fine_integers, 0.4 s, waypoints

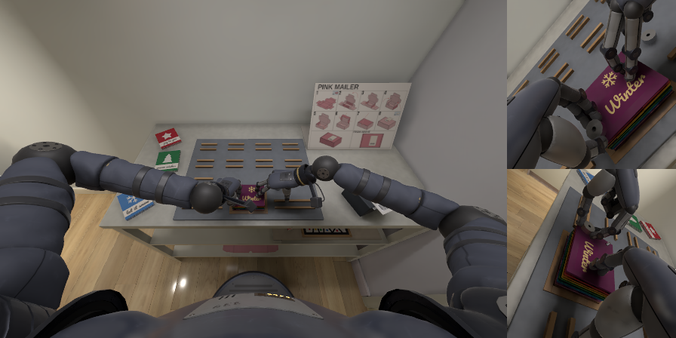R 430 -70 61, 3 15 -99, 18 97 15, 96, tips 16 -9 124, 24 102 126, 7 102 126, -10 40 66, -21 39 59. L 411 69 68, 0 1 -100, -97 26 0, 17, tips 18 -31 124, 24 -64 124, 6 -62 124, -10 -42 56, -22 -42 51. Base. Head 0 52. Camera 124 0 615, 61 0 -79, 0 -100 0
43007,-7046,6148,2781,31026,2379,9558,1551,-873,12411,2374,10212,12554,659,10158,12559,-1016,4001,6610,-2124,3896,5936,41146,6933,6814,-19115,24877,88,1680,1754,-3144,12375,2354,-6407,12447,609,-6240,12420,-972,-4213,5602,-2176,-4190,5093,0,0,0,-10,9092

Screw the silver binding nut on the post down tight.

42978,-7158,5804,2780,31106,2169,9452,1557,-880,12414,2373,10227,12563,688,9878,12644,-1021,4002,6622,-2086,3900,5938,41264,6809,6811,-16194,26924,13,215,1603,-5853,11271,2115,-5088,11984,590,-5164,11932,-981,-4234,5579,-2142,-4191,5086,-4,0,-1,-7,9070
